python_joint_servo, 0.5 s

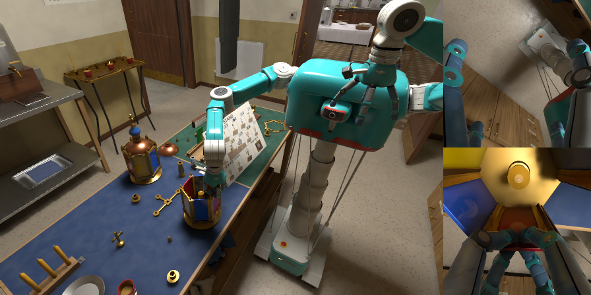R joints 69 47 -69 65 -97 82 70, 572 -309 967, 1 -1 -100, -78 62 -2, 8, tips 0 -10 123, 10 0 123, 0 11 123, -11 0 123. L joints 114 35 -59 75 -67 115 -17, 414 67 1359, 0 0 -100, 0 -100 0, 126, tips 0 73 123, 73 0 123, 0 -73 123, -73 0 123. Torso joints 544. Base. Camera 1076 28 1645, -69 -41 -60, -51 86 -1
right.servo_j([1.209, 0.817, -1.207, 1.139, -1.691, 1.426, 1.221])
right.gripper.move(0.008)
right.move_thumb(0.000, -0.010, 0.123)
right.move_index(0.010, 0.000, 0.123)
right.move_middle(0.000, 0.011, 0.123)
right.move_ring(-0.011, 0.000, 0.123)
left.servo_j([1.988, 0.617, -1.027, 1.302, -1.165, 2.009, -0.296])
left.gripper.move(0.126)
left.move_thumb(0.000, 0.073, 0.123)
left.move_index(0.073, 0.000, 0.123)
left.move_middle(0.000, -0.073, 0.123)
left.move_ring(-0.073, 0.000, 0.123)
torso.move(0.544)
base.move(0.000, 0.000, 0.000)

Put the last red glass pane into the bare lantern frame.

right.servo_j([1.229, 0.834, -1.200, 1.160, -1.679, 1.451, 1.229])
right.gripper.move(0.025)
right.move_thumb(0.000, -0.019, 0.122)
right.move_index(0.020, 0.000, 0.123)
right.move_middle(0.000, 0.018, 0.122)
right.move_ring(-0.019, 0.000, 0.123)
